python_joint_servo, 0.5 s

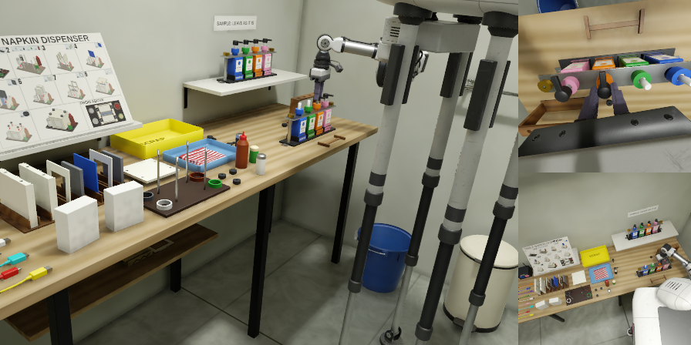R joints 70 90 -84 117 93 -95 22, 668 -88 166, 0 0 -100, -42 91 0, 23. Torso joints 650. Base. Camera -704 1291 581, 72 -58 -38, -60 -80 8
arm.servo_j([1.220, 1.574, -1.467, 2.037, 1.620, -1.657, 0.389])
arm.gripper.move(0.023)
torso.move(0.650)
base.move(0.000, 0.000, 0.000)

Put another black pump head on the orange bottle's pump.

arm.servo_j([1.222, 1.575, -1.464, 2.037, 1.622, -1.661, 0.387])
arm.gripper.move(0.036)
